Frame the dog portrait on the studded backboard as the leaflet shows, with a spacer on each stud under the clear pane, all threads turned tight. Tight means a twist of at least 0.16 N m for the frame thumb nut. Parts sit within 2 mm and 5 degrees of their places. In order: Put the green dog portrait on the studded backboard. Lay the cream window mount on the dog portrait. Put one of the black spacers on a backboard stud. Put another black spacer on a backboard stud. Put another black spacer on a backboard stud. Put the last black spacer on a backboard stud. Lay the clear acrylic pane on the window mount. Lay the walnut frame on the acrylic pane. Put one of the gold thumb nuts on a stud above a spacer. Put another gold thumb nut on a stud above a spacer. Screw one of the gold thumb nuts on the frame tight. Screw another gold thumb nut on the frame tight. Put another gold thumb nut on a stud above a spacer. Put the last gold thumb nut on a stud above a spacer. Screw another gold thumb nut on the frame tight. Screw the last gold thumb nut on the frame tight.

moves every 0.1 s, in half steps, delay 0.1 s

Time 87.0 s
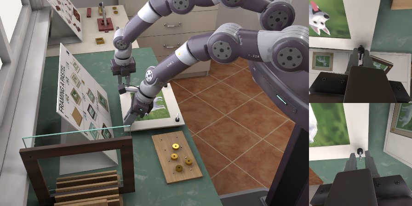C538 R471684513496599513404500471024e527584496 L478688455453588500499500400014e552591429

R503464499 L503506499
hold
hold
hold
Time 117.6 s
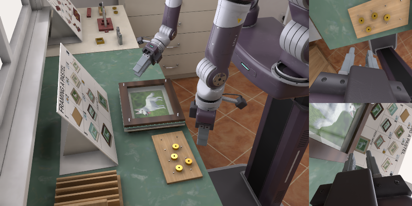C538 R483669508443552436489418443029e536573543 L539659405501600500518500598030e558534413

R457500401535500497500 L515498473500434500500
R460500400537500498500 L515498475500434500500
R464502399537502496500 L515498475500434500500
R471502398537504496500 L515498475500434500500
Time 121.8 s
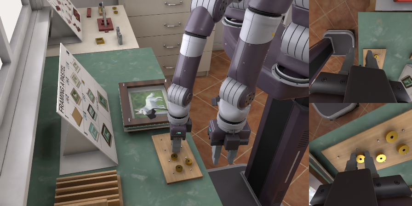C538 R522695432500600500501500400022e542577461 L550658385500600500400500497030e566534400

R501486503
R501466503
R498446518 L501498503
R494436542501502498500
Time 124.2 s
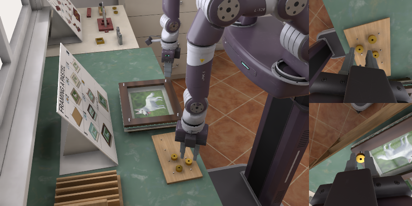C538 R519675520501600500484500401022e527548521 L532686413500600500402500520030e540559415

hold
R502498501499500502500
hold
hold
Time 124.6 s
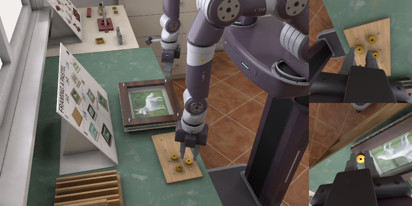C538 R519675520500600500484500401022e528548521 L532686413500600500402500520030e540559416

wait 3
R503500499 L503500499
hold
R503498499
hold
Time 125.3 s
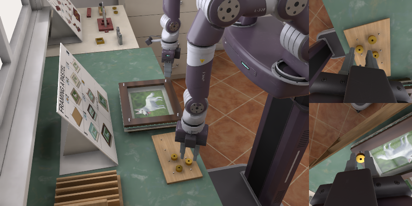C538 R519675520500600500484500401022e528549521 L532686413500600500402500520030e540559415

hold
R496510501 L503516503
R489520503 L507534504
R491522501 L505540504
R496518501 L502534501
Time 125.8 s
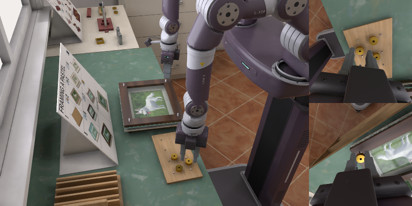C538 R518677520500600500484500401022e526551521 L532689413500600500402500520030e540563416

R500516500 L502520501
R502514501 L504506501499500502470
R502508501
hold
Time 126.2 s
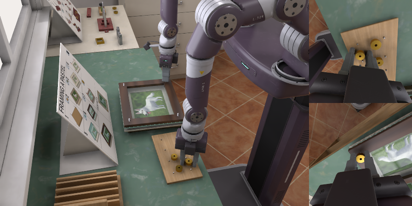C538 R517681520500600500484500401022e526555521 L532695414500600500402500520026e540568416

hold
L501494498
L502476501
L500458506498496499500
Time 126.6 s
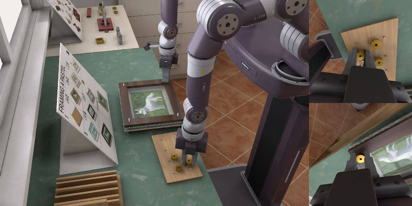C538 R517682520500600500484500401022e526555521 L532695414500600500402500520020e541568416

L497456533496476499500
L495462559496456499500
R504500501 L493468578498446499500
L493472584500442500500
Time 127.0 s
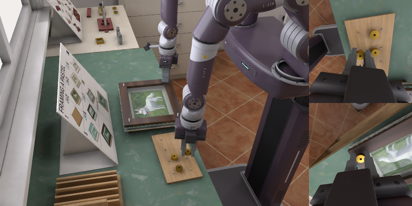C538 R517682520500600500484500401022e526555521 L531687420500600498400500504020e547561424

L493474584501438503500
L491472583501438503500
L493472584501438503500
L495472585504438501500
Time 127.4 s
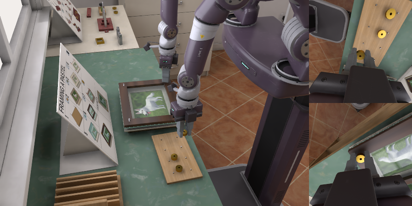C538 R517682520500600500484500401022e526555521 L529681437500600496408499462020e551557437

L497476585504440501500
L495480583504442501500
L496488568506452502500
L501494549506466500500
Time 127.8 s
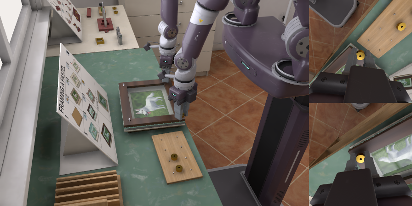C538 R517682520500600500484500401022e526555521 L527676454500600497432498427020e554554448

L502498526504482499500
L501498509
hold
hold
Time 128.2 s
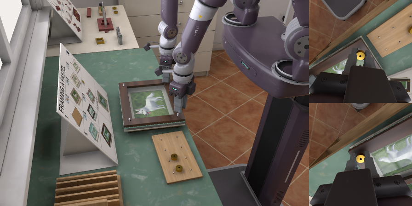C538 R517682520500600500484500401022e526555521 L527675461500600500445500417020e555554451

hold
hold
R503504499 L498510506
R503508499 L494520511
L495522509
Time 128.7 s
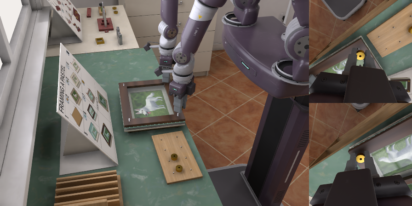C538 R517682520500600500484500401022e526556521 L527676461500600500445500417020e554555451

R500502500 L498520506
L501518503
L500514500
L501508498
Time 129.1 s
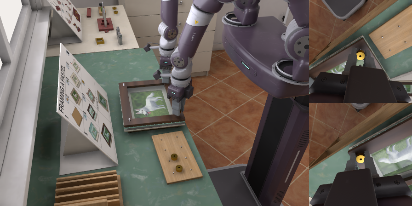C538 R517683520500600500484500401021e526556521 L526681463500600500445500417020e552559453

hold
hold
hold
L502504501
L502508501
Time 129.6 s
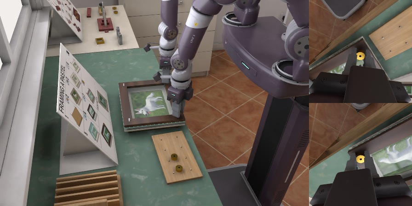C538 R517683520500600500484500401021e526556521 L526682462500600500445500417020e551560453

L502508501
hold
hold
R500502500500546500500 L500500500500546500500
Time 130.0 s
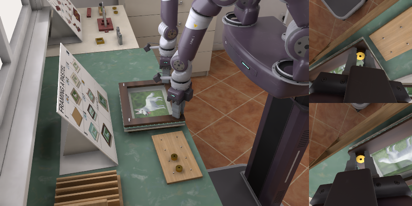C538 R517683520500600500484500401021e526556521 L526683462500600500445500417020e551562453

R500502500500592500500 L502500501500592500500
R502502501498614499500 L502500501500614500500
R502502501498616499500 L502500501500616500500
R502502501498618499500 L502500501499616502500
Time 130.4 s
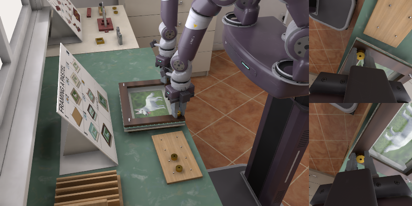C538 R517683520500600500429500429021e526556521 L526683462500600500406500465020e551561453

R502502501500616500500 L502502501499616502500
R502502501500616500500 L502502501500616500500
R504502501500616500500 L504502499500616500500
R504502501499618502500e499502502 L504502499500616500500
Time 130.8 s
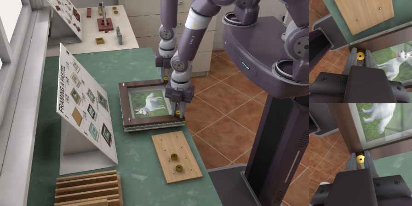C538 R517683520500600500400500494021e525556521 L526683462500600500407500537020e551561453

R504502501499616502500 L504502499500616500500
R504502501498616499500e496504501 L504502499499616502500
R504502501498616499500e499502502 L504502499499614502500
R504502501498618499500e501502503 L505502497498616499500
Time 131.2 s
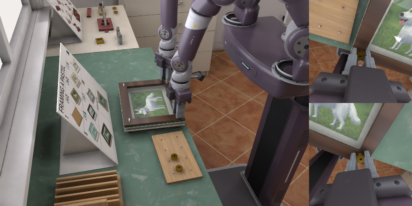C538 R516683520500600500436500577021e526556521 L526683463499600500475499597020e551561453

R504502501498618499500e501502503 L505502497498616499500
R504502499500618500500e500504500 L505502497498616499500
R504502499500616500500e500504500 L505502497497616501500
R504502499498616499500e500504500 L503502497497616501500
